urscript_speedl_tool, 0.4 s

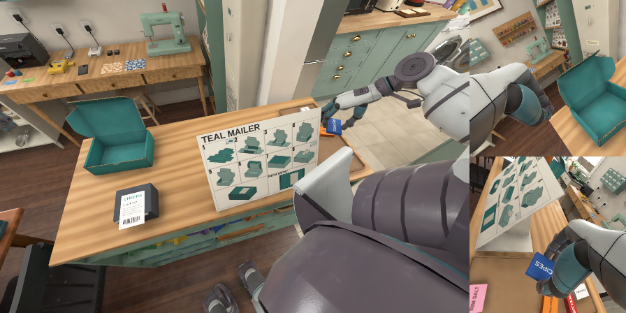R 395 492 487, -3 100 0, -97 -3 23, 49, tips 21 20 153, 29 90 155, 5 89 155. L -673 367 361, 19 97 16, -4 17 -98, 0, tips 16 -53 152, 26 -62 154, 9 -56 79. Base. Head -36 56. Camera 647, 0 83 56, 100 0 0

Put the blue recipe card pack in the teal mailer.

speedl(in_tool([-0.126, 0.185, -0.064, 0.00, -0.01, 0.34]), a=5) # right
rq_move(180) # right
set_thumb([-0.004, 0.000, 0.000]) # right
set_index([0.000, 0.000, 0.000]) # right
set_middle([0.000, 0.000, 0.000]) # right
speedl(in_tool([0.000, 0.000, 0.000, 0.00, 0.00, 0.00]), a=5) # left
rq_move(255) # left
set_thumb([0.000, 0.000, 0.000]) # left
set_index([0.000, 0.000, 0.000]) # left
set_middle([0.000, 0.000, 0.000]) # left
set_base([0.000, 0.000, 0.000])
set_head([0.00, 0.00])
